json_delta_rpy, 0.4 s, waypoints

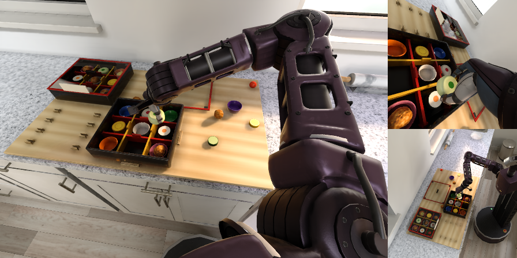R 495 -134 1027, 0 -1 -100, 100 -1 0, 31, tips 12 9 105, 13 68 106, 6 37 58, -8 34 51, -18 33 46. Base. Camera 115 -42 1421, 53 -32 -79, -52 -85 0

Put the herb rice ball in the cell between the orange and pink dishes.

{"arm": {"position": {"x": -22.4, "y": 91.8, "z": -6.3}, "rotation": {"roll": -0.1, "pitch": 0.1, "yaw": 8.5}, "grip": 0.20, "thumb": {"thumb_x": 0.0, "thumb_y": 3.7, "thumb_z": -0.2}, "index": {"index_x": 0.3, "index_y": -4.2, "index_z": -0.1}, "middle": {"middle_x": 0.0, "middle_y": 0.0, "middle_z": -0.1}, "ring": {"ring_x": -0.1, "ring_y": 0.1, "ring_z": -0.3}, "little": {"little_x": 0.2, "little_y": 0.0, "little_z": 0.0}}, "base": {"forward": 0.1, "left": 0.1, "turn_left": 0.0}}
